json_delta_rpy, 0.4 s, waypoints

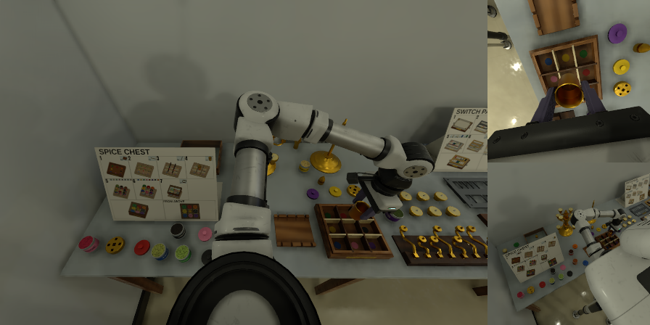R 522 -372 174, -1 1 -100, 100 0 -1, 45. Base. Head 0 48. Camera 249 0 697, 67 0 -74, 0 -100 0

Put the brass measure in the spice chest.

{"arm": {"position": {"x": -1.9, "y": -25.5, "z": -68.6}, "rotation": {"roll": -0.4, "pitch": -0.2, "yaw": -0.1}, "grip": 0.32}, "base": {"forward": -0.2, "left": -0.2, "turn_left": 0.0}, "head": {"pan": 0.1, "tilt": 0.1}}
